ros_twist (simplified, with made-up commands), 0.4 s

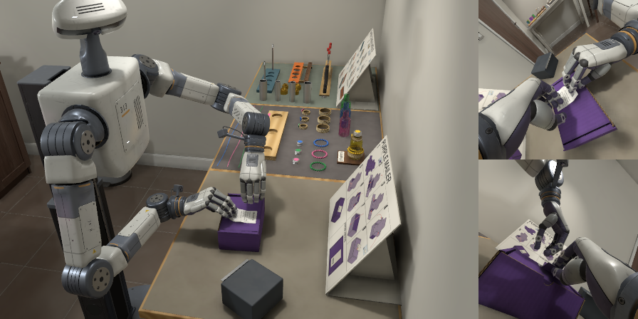R 407 -10 914, 88 4 -47, 47 3 88, 0, tips 15 41 123, 21 50 126, 5 52 125, -12 46 120, -27 49 109. L 450 35 935, 0 -2 -100, -7 100 -2, 18, tips 15 -30 124, 21 -63 125, 4 -63 126, -12 -64 122, -27 -66 110. Base. Camera 675 -1060 1765, -19 83 -53, 98 20 -3

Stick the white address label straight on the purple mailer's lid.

right_twist: {linear: {x: -0.003, y: 0.001, z: 0.000}, angular: {x: 0.00, y: 0.00, z: -0.02}}
right_gripper: {position: 0.000}
right_thumb: {thumb_x: 0.000, thumb_y: 0.000, thumb_z: 0.000}
right_index: {index_x: 0.000, index_y: 0.000, index_z: 0.000}
right_middle: {middle_x: 0.000, middle_y: 0.000, middle_z: 0.000}
right_ring: {ring_x: 0.000, ring_y: 0.000, ring_z: 0.000}
right_little: {little_x: 0.000, little_y: 0.000, little_z: 0.000}
left_twist: {linear: {x: -0.001, y: -0.092, z: -0.042}, angular: {x: 0.00, y: 0.00, z: 0.00}}
left_gripper: {position: 0.018}
left_thumb: {thumb_x: 0.000, thumb_y: 0.000, thumb_z: 0.000}
left_index: {index_x: 0.000, index_y: 0.000, index_z: 0.000}
left_middle: {middle_x: 0.000, middle_y: 0.000, middle_z: 0.000}
left_ring: {ring_x: 0.000, ring_y: 0.000, ring_z: 0.000}
left_little: {little_x: 0.000, little_y: 0.000, little_z: 0.000}
cmd_vel: {linear: {x: 0.000, y: 0.000}, angular: {z: 0.000}}
